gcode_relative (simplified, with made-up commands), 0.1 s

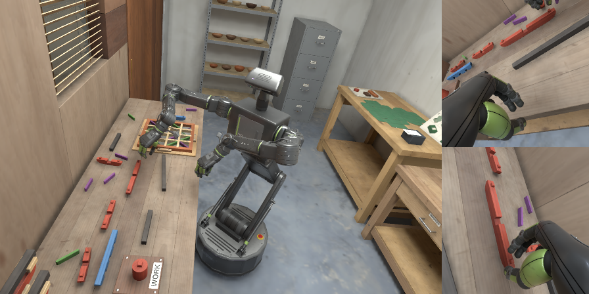R 500 -333 94, -2 -19 -98, 100 -9 -1, 20, tips 15 29 125, 23 64 126, 6 64 126, -10 41 66, -21 39 60. L 396 -34 94, 0 1 -100, -85 53 1, 16, tips 15 -32 125, 24 -63 126, 6 -63 125, -10 -40 66, -21 -39 60. Base. Camera 1278 630 984, -70 -47 -54, -63 77 14

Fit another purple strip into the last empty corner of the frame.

T1 G91 G1 X9.3 Y-24.0 Z-0.6 A1.2 B0.0 C2.9 S20.6
T2 G91 G1 X0.0 Y0.0 Z0.0 A0.0 B0.0 C0.0 S16.6
